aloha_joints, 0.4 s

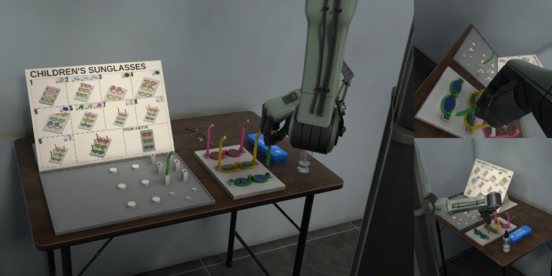R joints 92 3 97 47 -111 -118, 215 -353 129, 25 -15 -96, 81 58 12, 0, tips 18 47 148, 22 64 150, 8 54 76, -13 51 67. Torso joints 725. Base. Camera 8 897 722, 27 -86 -43, -94 -33 6
[1.601, 0.061, 1.689, 0.820, -1.945, -2.061, 0.00, 0.018, 0.047, 0.148, 0.022, 0.064, 0.150, 0.008, 0.054, 0.076, -0.013, 0.051, 0.067, 0.725, 0.000, 0.000, 0.000]

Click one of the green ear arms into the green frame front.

[1.597, 0.061, 1.685, 0.807, -1.938, -2.066, 0.00, 0.028, 0.076, 0.135, 0.028, 0.037, 0.136, 0.008, 0.053, 0.076, -0.013, 0.051, 0.068, 0.725, 0.000, 0.000, 0.000]
